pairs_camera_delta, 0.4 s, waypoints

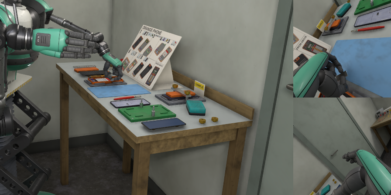R -191 -166 1079, 58 -2 81, 81 15 -57, 96, tips 15 -12 123, 21 106 124, 4 106 125, -13 107 122, -28 104 102. L -165 -84 1858, -7 95 31, -96 -15 25, 3, tips 18 -33 107, 19 -58 108, 6 -44 66, -10 -41 60, -22 -40 54. Camera 1354, 7 -95 -31

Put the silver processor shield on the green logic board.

R: position x=+0 y=+0 z=+0 rotation rx=+0.0 ry=-0.1 rz=+0.0 | L: position x=+0 y=-13 z=+30 rotation rx=+1.2 ry=-16.8 rz=-5.1 grip=-2 thumb thumb_x=+1 thumb_y=-3 thumb_z=-2 index index_x=+0 index_y=+3 index_z=-2 middle middle_x=+0 middle_y=+0 middle_z=+0 ring ring_x=+0 ring_y=+0 ring_z=+0 little little_x=+1 little_y=+1 little_z=+1
